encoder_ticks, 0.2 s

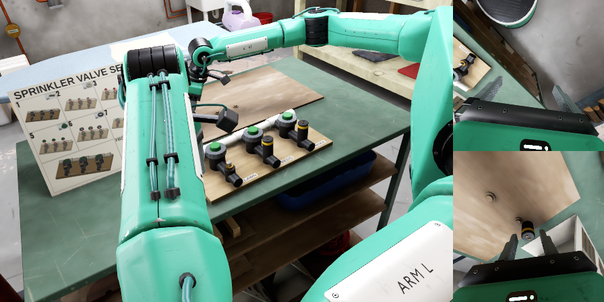R joints 82 33 -86 70 -101 72 -161, 778 -222 57, 26 10 -96, -34 94 0, 48. L joints 104 59 -87 116 103 -100 58, 500 286 240, 0 0 -100, 0 100 0, 110. Torso joints 515. Base. Camera 243 625 629, 35 -71 -61, -92 -39 -8
2980,2423,1072,2849,894,2866,211,48,3227,2720,1062,3363,3219,906,2707,110,515,0,0,2048

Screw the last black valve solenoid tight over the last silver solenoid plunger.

2970,2416,1069,2837,888,2853,207,48,3227,2720,1062,3363,3219,906,2707,110,516,0,0,2048
